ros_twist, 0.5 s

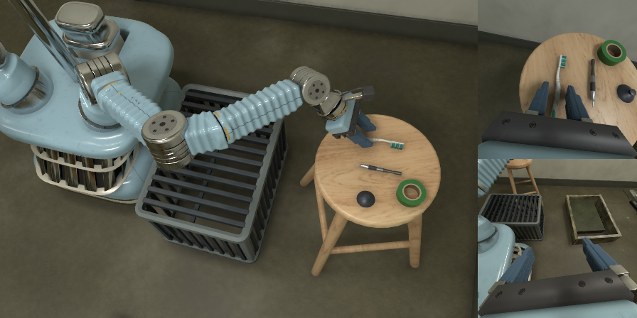R 438 -18 641, 6 76 -65, 98 9 19, 94. L 35 883 470, 0 65 -76, 100 0 0, 34. Camera 568 849 1441, -37 -23 -90, -28 95 -13

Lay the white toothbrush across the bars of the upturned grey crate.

right_twist: {linear: {x: 0.000, y: 0.000, z: 0.000}, angular: {x: 0.00, y: 0.00, z: 0.00}}
right_gripper: {position: 0.094}
left_twist: {linear: {x: 0.000, y: 0.000, z: -0.001}, angular: {x: 0.00, y: 0.00, z: 0.00}}
left_gripper: {position: 0.003}
